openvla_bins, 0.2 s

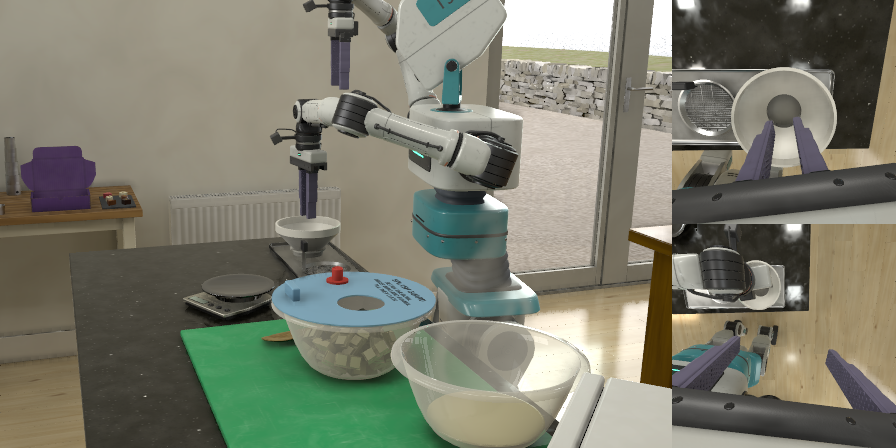R 10 -370 2136, -1 97 24, -16 -24 96, 128. L -72 -30 2092, -1 97 24, -45 -22 87, 28. Base. Camera 590, 1 -97 -24

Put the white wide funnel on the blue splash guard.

128 128 128 128 128 128 255 128 146 133 128 129 128 56 128 128 128
